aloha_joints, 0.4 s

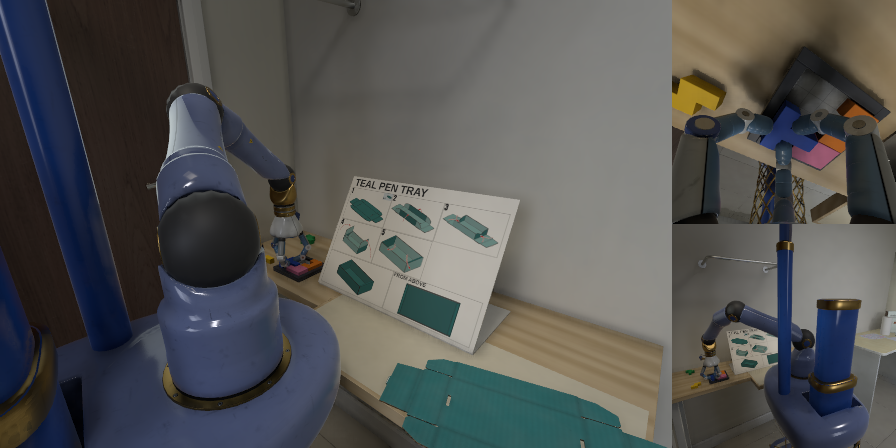R joints -78 60 -39 83 44 53 104, 381 438 18, 0 0 -100, 20 -98 0, 21, tips 0 -21 133, 16 9 133, -14 8 132. Torso joints 491. Base. Camera -40 -386 439, 55 77 -32, 80 -59 -3
[-1.365, 1.051, -0.687, 1.447, 0.760, 0.918, 1.821, 0.15, 0.000, -0.021, 0.133, 0.016, 0.009, 0.133, -0.014, 0.008, 0.132, 0.491, 0.000, 0.000, 0.000]

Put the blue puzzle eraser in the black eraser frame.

[-1.364, 1.062, -0.680, 1.444, 0.765, 0.908, 1.822, 0.05, 0.000, -0.017, 0.130, 0.010, 0.004, 0.129, -0.010, 0.006, 0.129, 0.491, 0.000, 0.000, 0.000]
